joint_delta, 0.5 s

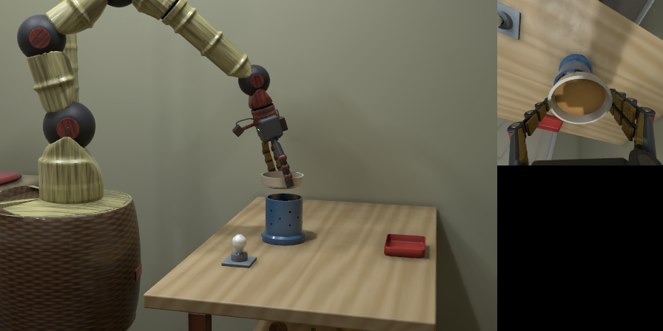R joints -16 -15 59 86 0 32 0, 567 152 1043, 29 8 -95, -28 96 0, 113. Torso joints 266. Camera 635 -1709 1404, -9 98 -17, 100 9 0

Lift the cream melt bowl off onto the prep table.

R391499498512505490496494
